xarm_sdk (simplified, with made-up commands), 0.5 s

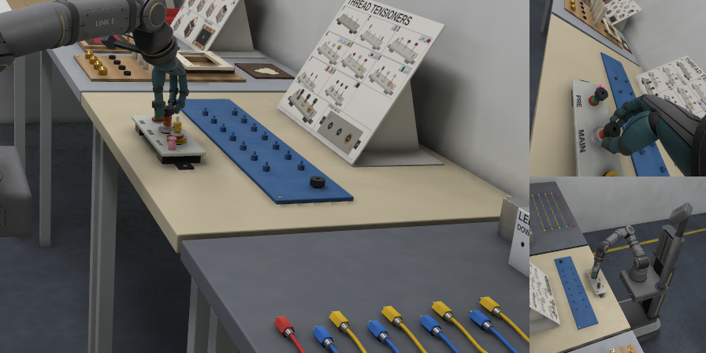R 426 1 72, 0 0 -100, 75 66 0, 26, tips 13 20 105, 20 59 106, 6 59 105. Base. Camera 35 -1536 470, 34 89 -31, 94 -33 8
arm.set_servo_cartesian([426.1, 1.1, 72.3, -179.9, -0.1, 131.1])
arm.set_gripper_position(272)
arm.move_thumb(13.0, 20.2, 104.8)
arm.move_index(20.4, 58.5, 106.0)
arm.move_middle(5.6, 58.6, 105.4)
base.move(0.0, 0.0, 0.0)

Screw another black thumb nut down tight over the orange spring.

arm.set_servo_cartesian([426.4, 0.7, 71.4, -180.2, 0.0, 198.6])
arm.set_gripper_position(270)
arm.move_thumb(13.3, 20.0, 104.8)
base.move(0.0, -0.1, 0.0)
